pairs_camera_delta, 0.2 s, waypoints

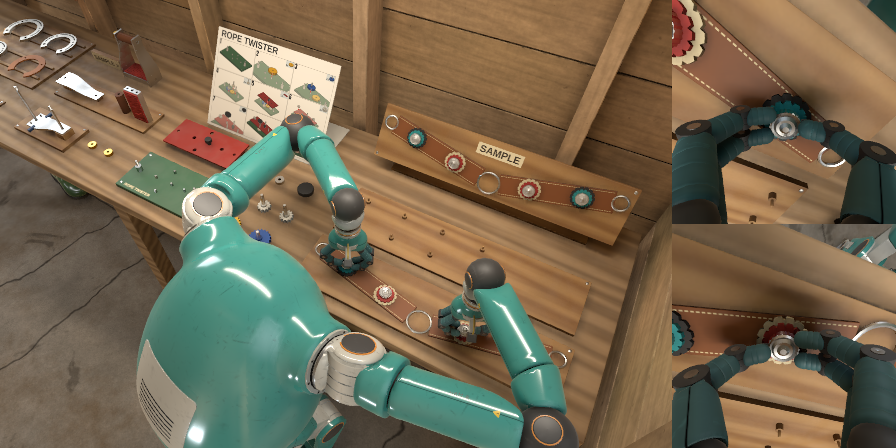R 290 243 1150, 3 61 79, -99 -11 12, 21, tips 0 -21 129, 12 17 131, -12 17 131. L 30 103 1266, 2 61 79, -100 -4 5, 21, tips 0 22 129, 12 -15 131, -12 -17 132. Base. Camera 1949, -3 -61 -80

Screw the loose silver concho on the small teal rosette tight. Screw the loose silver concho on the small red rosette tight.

R: position x=+0 y=-1 z=+2 rotation rx=+1.6 ry=+32.0 rz=+42.0 grip=-14 thumb thumb_x=+0 thumb_y=+13 thumb_z=-7 index index_x=+0 index_y=-12 index_z=-6 middle middle_x=+0 middle_y=-12 middle_z=-6 | L: position x=-1 y=+0 z=+0 rotation rx=+0.6 ry=+32.6 rz=+42.0 grip=-14 thumb thumb_x=+0 thumb_y=-9 thumb_z=-4 index index_x=+0 index_y=+9 index_z=-5 middle middle_x=+0 middle_y=+11 middle_z=-6 | base forward=+0 left=+0 turn_left=+0.0
